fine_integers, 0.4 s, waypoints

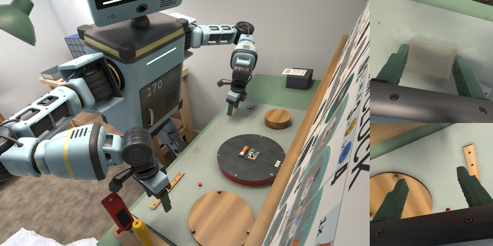R 355 -372 129, -1 0 -100, -99 15 1, 70. L 288 245 47, -24 0 -97, 0 100 0, 61. Base. Camera 722 -583 651, -56 60 -57, 80 58 -18
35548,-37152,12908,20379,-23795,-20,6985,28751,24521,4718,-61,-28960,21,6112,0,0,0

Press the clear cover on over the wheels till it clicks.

35573,-37154,12885,20379,-23796,-22,6985,32488,19776,9128,-69,-28946,12,5116,0,-1,0
